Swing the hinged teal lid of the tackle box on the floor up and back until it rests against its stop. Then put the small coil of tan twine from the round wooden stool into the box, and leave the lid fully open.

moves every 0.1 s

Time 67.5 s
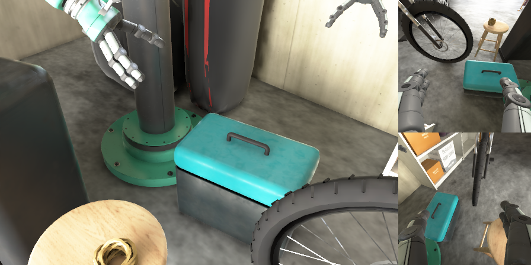C539 R474579411575564485477504403126t500425646i512574647m488574647e383487436 L615596494467564430411503545126t500575645i512426647m488426647e610500566

Lt500499500i500501500m500501500
L498501500501499501500t500494500i500506500m500506500
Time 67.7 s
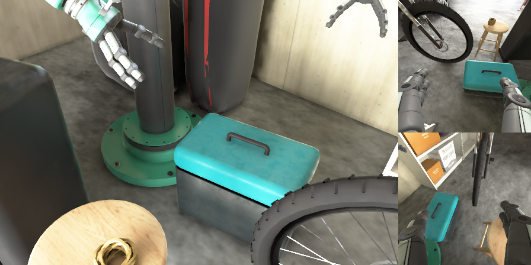C539 R474579411575564485477504403126t500425646i512574647m488574647e383487436 L615596494467564430411503545126t500574646i512427647m488427647e610500566

L496503499501496502500t500488500i500512500m500512500
L493505498502493504500t500489500i500511500m500511500
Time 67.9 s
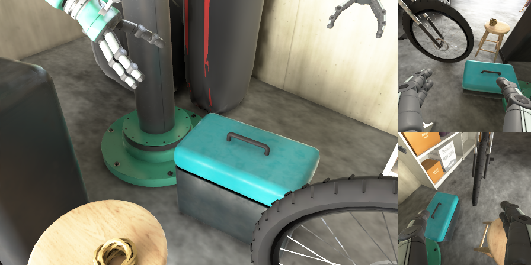C539 R474579411575564485477504403126t500425646i512574647m488574647e383487436 L614597494468564430409501542114t500566646i512435647m488435647e609500566

L489508497504489506500t500491500i500511500m500511500
L488510497506486507500t500493500i500511500m500511500
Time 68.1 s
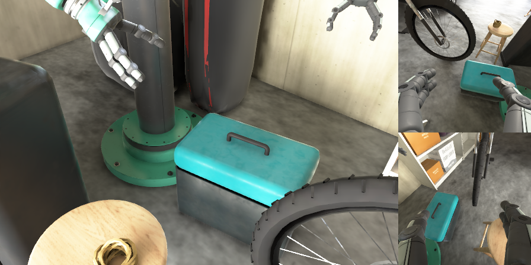C539 R474579411575564485477504403126t500425646i512574647m488574647e383487436 L612599493471565430406495534102t500561646i512441647m488441647e609500567

L485510496507484508500t500494500i500511500m500511500
L484511495507484508500t500494500i500511500m500511500
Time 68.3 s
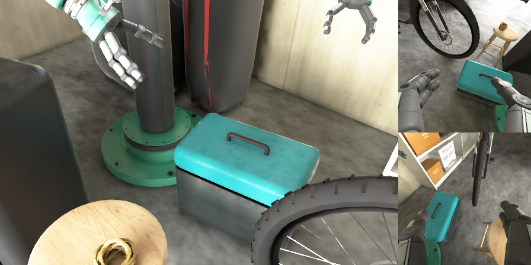C539 R474579411575564485477504403126t500425646i512574647m488574647e383487436 L609601492476567430403488522091t500557646i512448647m488448647e607501568

L483512495508485508500t500494500i500511500m500511500
L481513494509485507500t500493500i500511500m500511500
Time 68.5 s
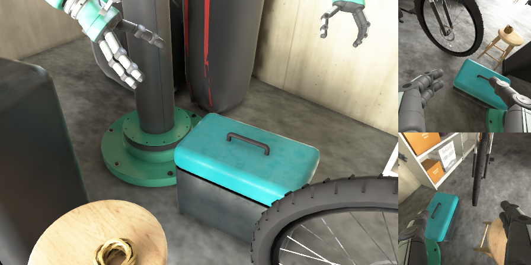C539 R474579411575564485477504403126t500425646i512574647m488574647e383487436 L605604491479569431402482511081t500553646i512455647m488455647e605501568

L482513495510485506500t500492500i500511500m500511500
L480514494511485506500t500491500i500512500m500512500
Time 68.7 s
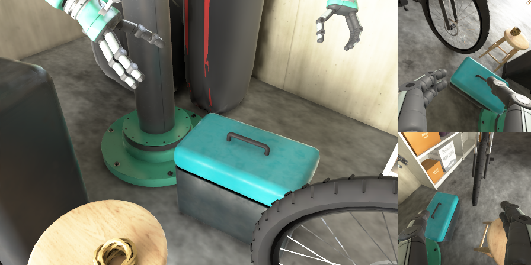C539 R474579411575564485477504403126t500425646i512574647m488574647e383487436 L601606490483573434403477499070t500549646i512461647m488461647e603500566

L480515494512485506500t500491500i500505500m500505500
L478515493512486505500t500491500i500505500m500505500
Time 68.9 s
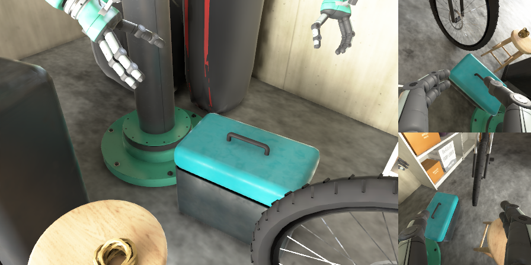C539 R474579411575564485477504403126t500425646i512574647m488574647e383487436 L597610489487578439405473486060t500543646i512466647m488466647e601500562

L478515493513486503500t500491500i500503500m500503500
L478516492514487501500t500500499i500502499m500502499
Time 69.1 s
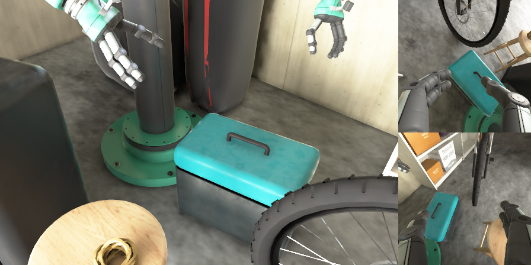C539 R474579411575564485477504403126t500425646i512574647m488574647e383487436 L593613488491583445407473474053t500538646i512467647m488467647e598500557

L475517492515487501500t500493498i500508498m500508498
L473518491515488499500t500497500i500501500m500501500
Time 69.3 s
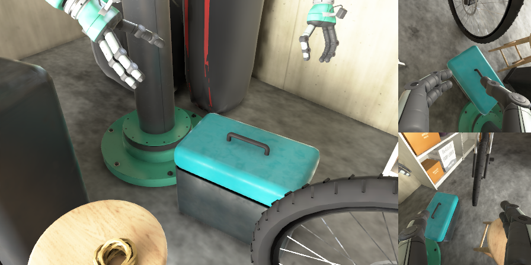C539 R474579411575564485477504403126t500425646i512574647m488574647e383487436 L588617486495588453410476464048t500536645i512471646m488471646e593499549

L473519491515488497500t500495500
L473521490515488494500t500495500i500502500m500502500
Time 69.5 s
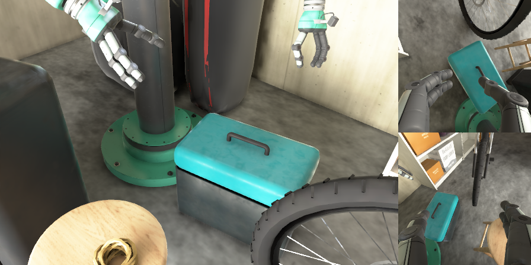C539 R474579411575564485477504403126t500425646i512574647m488574647e383487436 L582621485501593463413483454047t500534645i512470647m488470647e588499540

L472522490515489492500t500487497i500510498m500510498
L470524490514490490500t500499500i500499500m500499500
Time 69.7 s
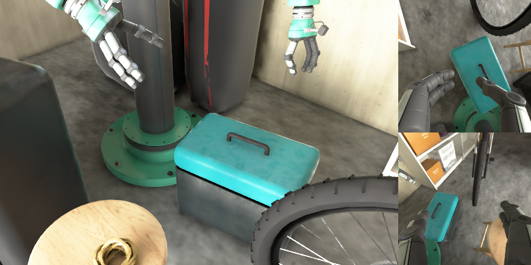C539 R474579411575564485477504403126t500425646i512574647m488574647e383487436 L576626483509596473416493446034t500527644i512475645m488475645e580501531

L470525490514491488500e449515442
L469526490512493486500e441517436
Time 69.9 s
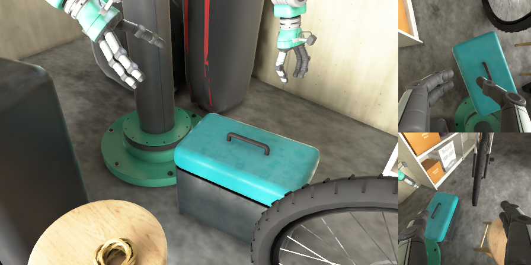C539 R474579411575564485477504403126t500425646i512574647m488574647e383487436 L570631481518597482419504441042t500531645i512471646m488471646e570505520

L468527490510494484500e432521432
L467529490508495483500e423527434
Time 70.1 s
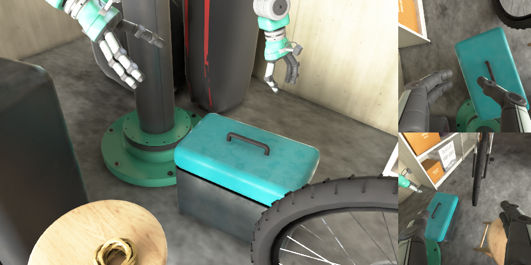C539 R474579411575564485477504403126t500425646i512574647m488574647e383487436 L564637480530595489423517439045t500532645i512470646m488470646e557509506

L468529490506496482500e414533436
L465532490503496482500e407541444
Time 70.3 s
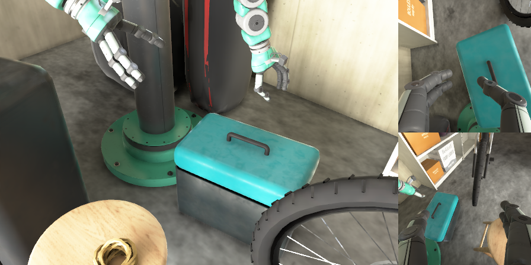C539 R474579411575564485477504403126t500425646i512574647m488574647e383487436 L558643478541591494428529437045t500532645i512469646m488469646e541515494

L464535489499496482500e404549457
L462538489495495483500e406557471
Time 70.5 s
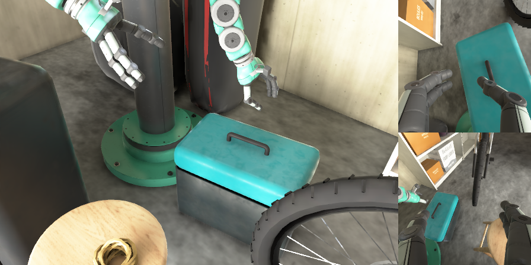C539 R474579411575564485477504403126t500425646i512574647m488574647e383487436 L551650476552585494434536435045t500532645i512469646m488469646e521525484

L462540489490494485500
L464539491488492489500
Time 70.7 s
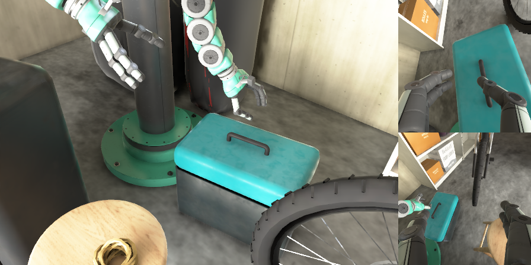C539 R474579411575564485477504403126t500425646i512574647m488574647e383487436 L543658474561579491441538429045t500532645i512469646m488469646e503537481

L468536491486491493500
L474530493487492496500
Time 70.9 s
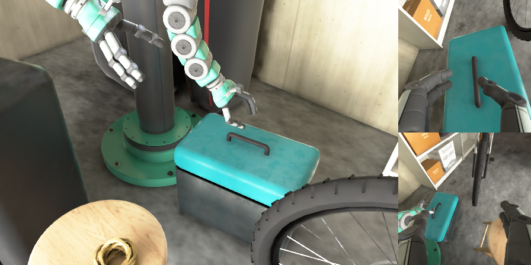C539 R474579411575564485477504403126t500425646i512574647m488574647e383487436 L537665472565575488448533421045t500532645i512469646m488469646e489547481

L482520495490495498500
L490512498495497500500
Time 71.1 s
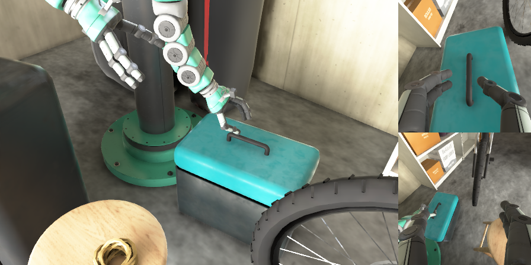C539 R474579411575564485477504403126t500425646i512574647m488574647e383487436 L534668471566574486451529418045t500532645i512469646m488469646e481554482

hold
hold
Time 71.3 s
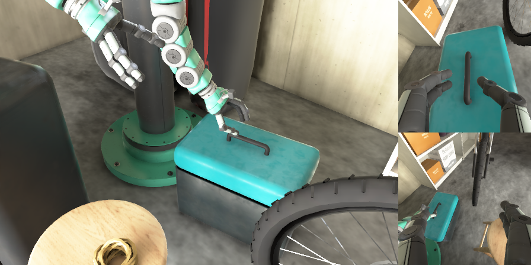C539 R474579411575564485477504403126t500425646i512574647m488574647e383487436 L534669471566574486451528417045t500532645i512469646m488469646e479555482

hold
L502505500t500496500i500505500m500505500
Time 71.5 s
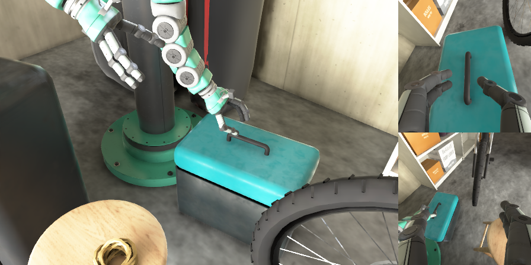C539 R474579411575564485477504403126t500425646i512574647m488574647e383487436 L534669471566574486451528417045t500532645i512469646m488469646e480555482

L504511499
L507519498t500496500i500505500m500505500
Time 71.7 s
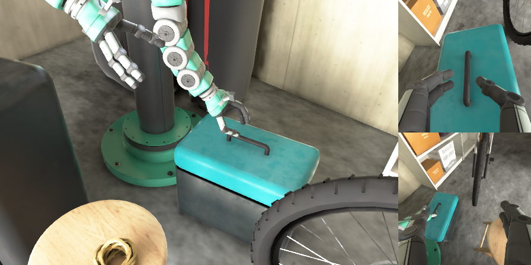C539 R474579411575564485477504403126t500425646i512574647m488574647e383487436 L535672471566574486451528417038t500528645i512473646m488473646e480557482

L510525498t500496500i500505500m500505500
L511529498499500500500t500496500i500505500m500505500
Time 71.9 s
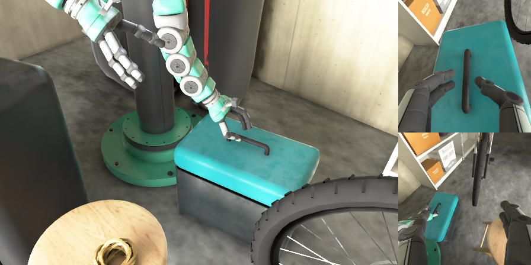C539 R474579411575564485477504403126t500425646i512574647m488574647e383487436 L537678470566574486451528417033t500526645i512476646m488476646e480562483

L509529498t500496500i500504500m500504500
L507523499t500496500i500504500m500504500
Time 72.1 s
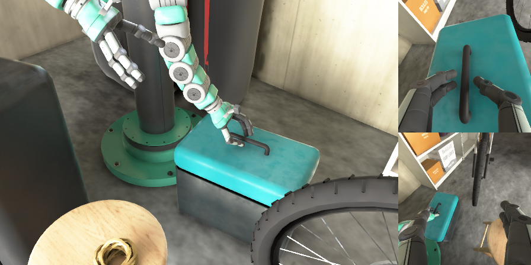C539 R474579411575564485477504403126t500425646i512574647m488574647e383487436 L539684470566574486451528417028t500524645i512478646m488478646e480569483

L505514497t500496500i500504500m500504500
L503506499t500496500i500504500m500504500
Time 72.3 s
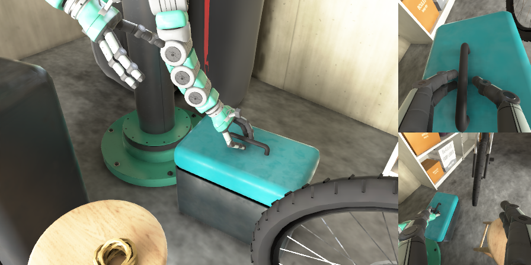C539 R474579411575564485477504403126t500425646i512574647m488574647e383487436 L540686470566574485451527417023t500521645i512481646m488481646e480572484

Lt500496500i500504500m500504500
L500501501t500496500i500504500m500504500
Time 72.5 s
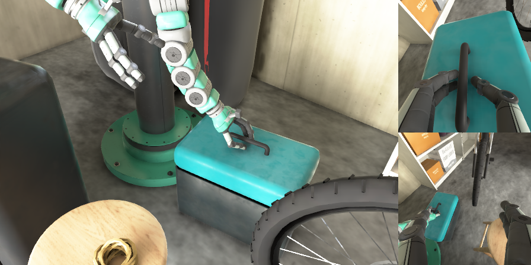C539 R474579411575564485477504403126t500425646i512574647m488574647e383487436 L540686470566574485451527417019t500519645i512482647m488483646e481573484

Lt500496500i500505500m500504500
Lt500496500i500499500m500504500
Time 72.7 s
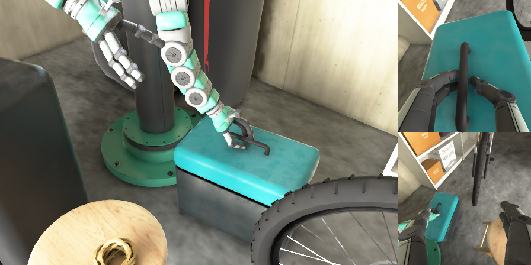C539 R474579411575564485477504403126t500425646i512574647m488574647e383487436 L540686470566574485451527417015t500516645i512484647m488485646e481573484

Lt500496500m500505500
Lt500496500m500505500
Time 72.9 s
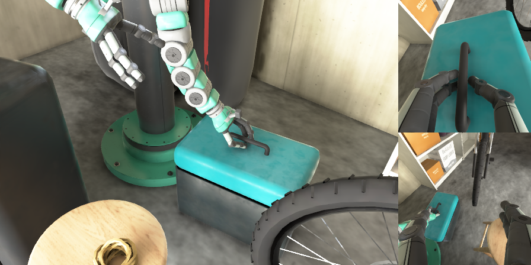C539 R474579411575564485477504403126t500425646i512574647m488574647e383487436 L540686470566574485451527417012t500514645i512482647m488488646e481573484

Lt500496500m500505500
Lt500496500m500505500
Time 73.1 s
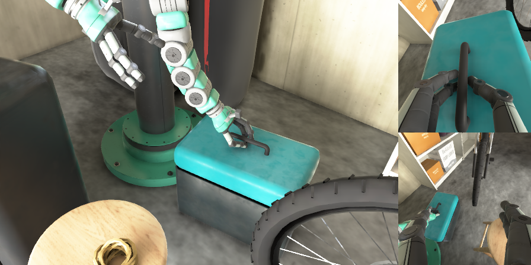C539 R474579411575564485477504403126t500425646i512574647m488574647e383487436 L540686470566574485451527417008t500512645i512482647m488491647e481573484

Lt500496500m500505500
Lt500496500m500505500
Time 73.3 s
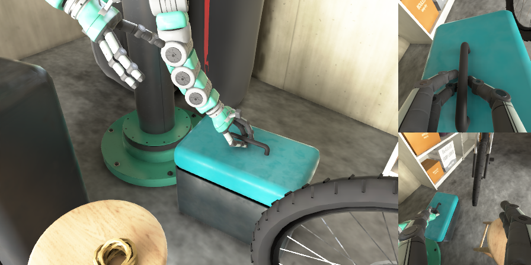C539 R474579411575564485477504403126t500425646i512574647m488574647e383487436 L540686470566574485451527417005t500509645i512482647m488493647e481573484

Lt500496500m500503500
L500499500t500497499i500504499m500503499
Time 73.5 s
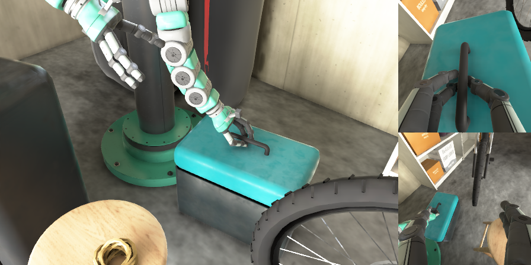C539 R474579411575564485477504403126t500425646i512574647m488574647e383487436 L540686470566574485451527417003t500508645i512482647m488494647e481573484

L500496500t500491495i500509497m500509496
L501493500t500488494i500511496m500510495
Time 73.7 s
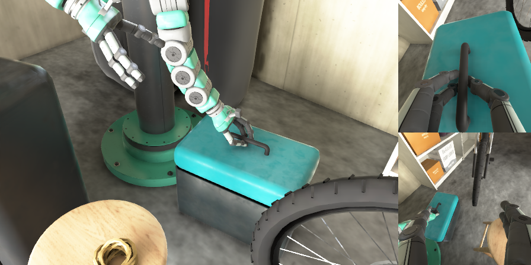C539 R474579411575564485477504403126t500425646i512574647m488574647e383487436 L540685470566574485451527417000t500508645i512484646m488498645e481572484

L502490501498500501500i500509497
L502489502497500501500t500485492i500510496m500507496
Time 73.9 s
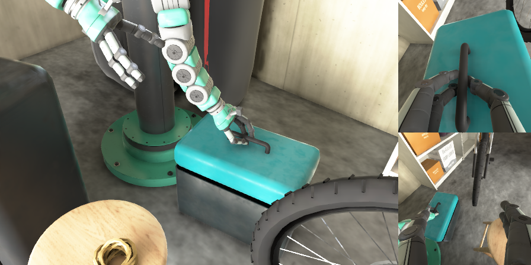C539 R474579411575564485477504403126t500425646i512574647m488574647e383487436 L541684471565574484451526417000t500507645i512483646m488498645e482571484

L500491500t500484491i500513495m500509495
Lt500482489i500516494m500511494
